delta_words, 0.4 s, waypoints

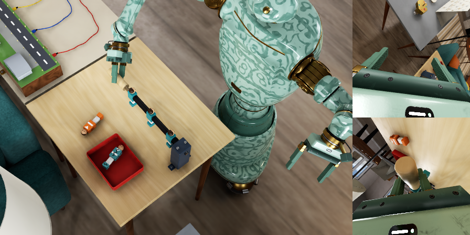R -166 1563 1039, -8 58 -81, 54 71 45, 33. L 462 1292 539, -43 77 -47, -90 -38 20, 110. Base. Camera 1688, 4 87 49, 100 -5 0

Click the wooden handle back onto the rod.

R right 17 near 20 tipaway 0 close 33 L right 0 B500500500
